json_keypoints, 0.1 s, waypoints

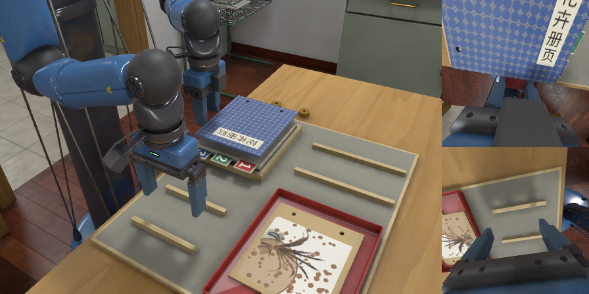R 399 -241 92, 1 0 -100, -100 -2 -1, 93. L 283 28 71, 0 0 -100, 1 -100 0, 39. Base. Camera 747 -600 558, -45 66 -60, 84 54 -4
{"right": {"points": [398.0, -241.8, 211.9, 455.6, -240.3, 92.3, 342.2, -242.1, 91.5]}, "left": {"points": [283.8, 27.4, 190.9, 283.7, -1.8, 70.8, 283.1, 57.5, 71.0]}, "base": [0.0, 0.0, 0.000]}

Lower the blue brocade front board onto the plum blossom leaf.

{"right": {"points": [399.0, -240.2, 211.8, 455.5, -239.5, 91.7, 342.0, -240.5, 91.9]}, "left": {"points": [284.9, 27.2, 189.9, 285.2, 2.7, 69.9, 284.4, 52.1, 70.0]}, "base": [-0.1, -0.2, 0.000]}
